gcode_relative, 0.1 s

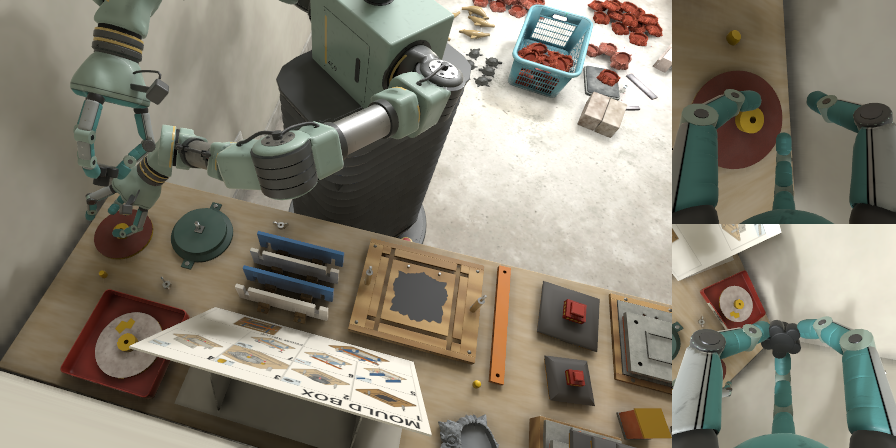R 639 145 383, 61 50 -62, 79 -34 51, 30, tips 0 -22 145, 21 11 145, -21 11 145. L 705 -26 74, 78 -16 -60, 59 -12 80, 52, tips 0 34 146, 29 -17 147, -29 -17 147. Base. Camera 595 621 856, -31 -39 -86, -81 58 3

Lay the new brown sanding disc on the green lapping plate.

T1 G91 G1 X0.0 Y0.0 Z0.0 A0.0 B0.0 C0.0 S15.5
T2 G91 G1 X0.0 Y0.0 Z0.0 A0.0 B0.0 C0.0 S52.1
